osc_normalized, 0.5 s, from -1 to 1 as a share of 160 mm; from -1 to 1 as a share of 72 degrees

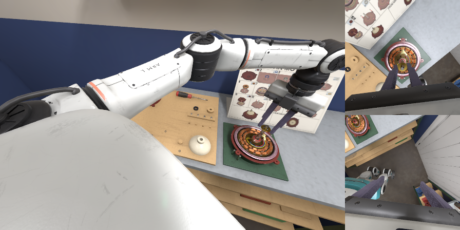R 272 -379 430, 0 0 -100, 0 -100 0, 128. L 594 57 151, 0 0 -100, -3 -100 0, 33. Base. Head 49 46. Camera 123 61 528, 45 53 -72, 76 -65 0

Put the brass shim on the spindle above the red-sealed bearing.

[0.000, 0.000, 0.000, 0.000, 0.000, 0.000, -1.00, -0.002, 0.000, -0.321, 0.000, 0.000, 0.000, 0.57, 0.000, 0.000, 0.000, 0.000, 0.000]
